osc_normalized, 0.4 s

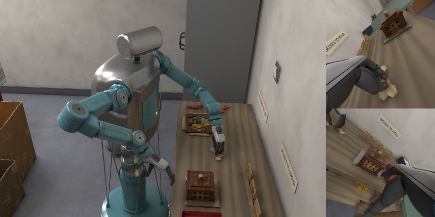R 326 -372 104, 0 0 -100, 100 0 0, 96, tips 15 -12 123, 21 106 124, 4 106 125. L 503 5 24, 0 0 -100, -64 77 0, 7, tips 15 -33 124, 24 -54 125, 7 -56 126. Base. Camera 719 -1371 1136, -30 79 -53, 93 36 0

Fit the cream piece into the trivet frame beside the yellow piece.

[0.000, 0.000, 0.000, 0.000, 0.000, 0.000, -1.00, 0.000, 0.000, 0.000, 0.000, 0.000, 0.000, 0.000, 0.000, 0.000, -0.040, 0.076, 0.164, 0.000, 0.000, -0.042, 0.92, 0.000, 0.000, 0.000, 0.000, 0.000, 0.000, 0.000, 0.000, 0.000, 0.000, 0.000, 0.000]
